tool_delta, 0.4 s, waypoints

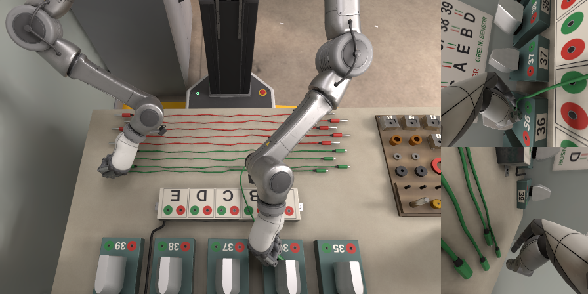R -380 795 288, -82 57 1, -1 0 -100, 8, tips 16 33 134, 17 68 136, 7 47 80, -11 43 71. L 111 778 40, 46 81 -36, 62 0 78, 3, tips 16 -36 134, 17 -65 135, 7 -47 80, -11 -44 72. Base. Camera 844, -3 92 40, 100 4 0

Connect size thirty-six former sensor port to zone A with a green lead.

R500500500500500500501t500500500i500500500m500500500r500500500 L501499501500500500497t501493500i500504500m500500501r501500500 B500500500
